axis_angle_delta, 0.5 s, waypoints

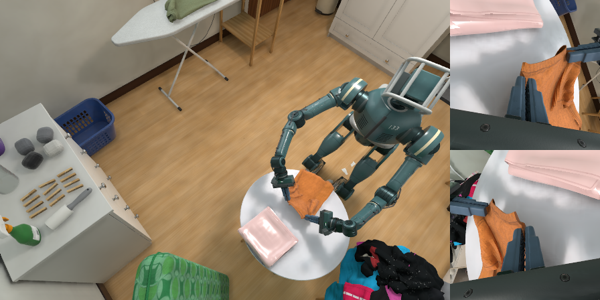R 656 -76 792, 28 74 -61, 57 -64 -51, 4. L 657 65 787, 24 -75 -61, -60 -61 52, 3. Base. Camera 1215 -14 2134, -34 -33 -88, -73 68 2

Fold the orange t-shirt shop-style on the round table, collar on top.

right position: 2.7 0.0 -4.0; rotation: -0.06 0.61 -0.79 14.8; gripper: 0.5
left position: 2.6 -0.3 -3.9; rotation: 0.12 0.60 0.79 14.7; gripper: 0.0
base: 0.0 0.0 0.0
